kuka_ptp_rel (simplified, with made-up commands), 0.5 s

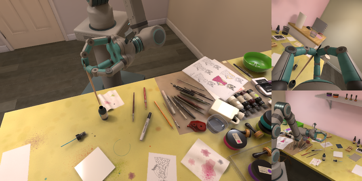R joints 39 16 27 108 -94 89 -121, 250 -542 303, -57 -82 1, -82 57 3, 3, tips 0 -12 161, 9 7 162, -9 6 162. Camera 517 -828 612, -22 60 -77, 95 30 -3

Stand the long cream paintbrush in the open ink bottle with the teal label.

PTP_REL {A1 0.12, A2 3.09, A3 1.28, A4 -1.37, A5 -0.17, A6 0.16, A7 2.99}
GRIP(0.0)
